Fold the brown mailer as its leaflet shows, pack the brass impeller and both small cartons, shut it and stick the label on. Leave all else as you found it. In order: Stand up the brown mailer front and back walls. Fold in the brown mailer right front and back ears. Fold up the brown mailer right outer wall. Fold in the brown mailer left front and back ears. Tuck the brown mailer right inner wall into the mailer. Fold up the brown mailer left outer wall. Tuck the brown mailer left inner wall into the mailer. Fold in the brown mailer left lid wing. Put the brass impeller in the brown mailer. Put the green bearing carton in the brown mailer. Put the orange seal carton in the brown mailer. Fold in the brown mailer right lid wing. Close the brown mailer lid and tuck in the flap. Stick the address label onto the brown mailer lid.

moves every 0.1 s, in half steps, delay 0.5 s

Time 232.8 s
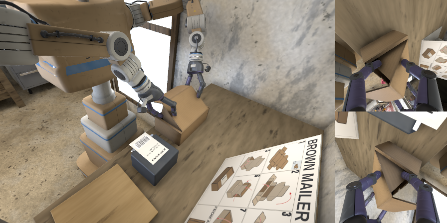C541 R505600363556583509420550533045t500469646i500530647e428523322 L537598401503583444552450430044t500531646i500470647e528520494

L435468457510492497500e476452424
L436484449510496497500
L444496456508498498500
Rt500504500 L457508465503498498500
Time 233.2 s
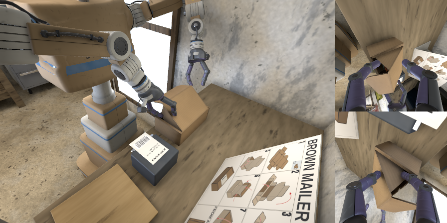C541 R505600363556583509420550533045t500469646i500530647e428523322 L537586408511583446566453441051t500534646i500466647e525512498

L466522474
L471526478
L473524481
L484512488
